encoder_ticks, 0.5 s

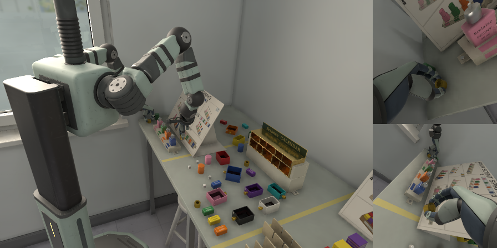R joints 123 0 -24 127 -51 21 -62, 414 -194 120, 0 -1 -100, 75 66 0, 16, tips 13 25 104, 20 54 105, 5 53 105, -8 35 47. L joints 101 2 -4 80 -14 14 -16, 593 190 19, 0 -1 -100, -97 26 0, 18, tips 13 -23 104, 20 -53 106, 6 -53 105, -9 -36 47. Torso joints 817. Base. Camera -420 -781 708, 74 50 -46, 57 -82 2
3451,2050,1777,3488,1463,2284,1343,16,13,25,104,20,54,105,5,53,105,-8,35,47,3199,2071,2008,2955,1891,2211,1869,18,13,-23,104,20,-53,106,6,-53,105,-9,-36,47,817,0,0,2048

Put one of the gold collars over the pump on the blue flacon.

3475,1936,1923,3420,1590,2296,1529,2,14,39,99,19,46,103,5,46,103,-8,36,47,3201,2071,2008,2957,1891,2211,1869,3,14,-32,102,19,-47,104,5,-50,104,-9,-36,47,816,0,0,2048
